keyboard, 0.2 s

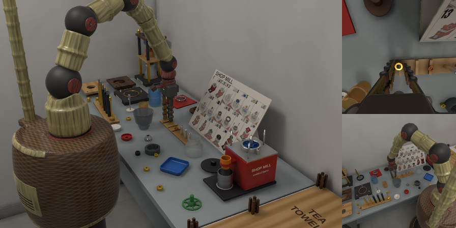R -24 872 1800, 0 100 0, 44 0 -90, 25. Camera 907, -1 43 90, 100 2 0

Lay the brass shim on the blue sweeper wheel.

> x7
